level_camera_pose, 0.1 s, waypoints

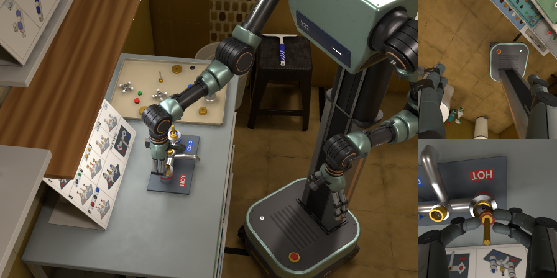R -161 1310 996, 0 100 0, -17 0 -99, 16, tips 0 -18 130, 12 15 131, -12 15 131. L 351 1277 851, 0 100 2, -48 -2 88, 126, tips 0 75 145, 12 -74 147, -12 -74 147. Base. Camera 2244, 0 76 65, 100 1 0
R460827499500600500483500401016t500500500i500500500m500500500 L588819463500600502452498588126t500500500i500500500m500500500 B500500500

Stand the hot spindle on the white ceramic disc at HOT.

R461828500500600500483500401002t500506497i500496498m500496498 L588819463500600501451499587126 B500499500
